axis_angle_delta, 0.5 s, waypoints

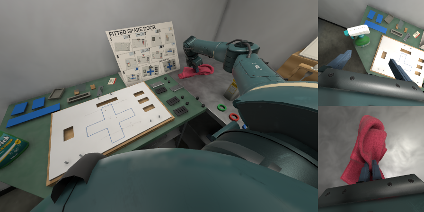R 538 -613 15, -6 -47 -88, -99 11 1, 9. L 396 301 308, 46 7 -89, 14 -99 0, 110. Base. Head -31 49. Camera 96 -40 419, 56 -34 -76, -52 -86 0

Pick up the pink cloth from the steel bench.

right position: -0.5 1.4 13.7; rotation: 0.02 -0.02 1.00 7.4; gripper: 0.4
left position: 0.0 0.0 0.0
base: 0.0 0.0 0.0
